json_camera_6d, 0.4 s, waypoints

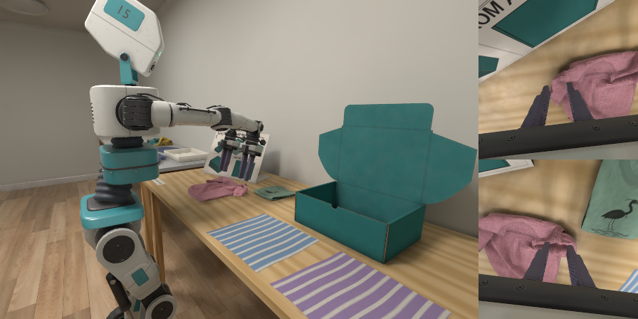R 22 88 1217, -23 97 4, 58 17 -79, 36. L -92 53 1385, -23 97 3, 53 16 -83, 36. Base. Camera 405, 0 -98 -20
{"right": {"position": [0.022, 0.088, 1.217], "rotation": [0.778, 0.165, 0.606, 0.583, 0.170, -0.794], "gripper": 0.036}, "left": {"position": [-0.092, 0.053, 1.385], "rotation": [0.816, 0.177, 0.551, 0.530, 0.155, -0.834], "gripper": 0.036}, "base": [0.000, 0.000, 0.000]}

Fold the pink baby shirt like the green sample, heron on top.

{"right": {"position": [-0.032, 0.001, 1.132], "rotation": [0.556, -0.122, 0.822, 0.830, 0.120, -0.544], "gripper": 0.036}, "left": {"position": [-0.166, -0.036, 1.327], "rotation": [0.981, -0.001, 0.192, 0.189, 0.177, -0.966], "gripper": 0.036}, "base": [0.000, 0.000, 0.000]}
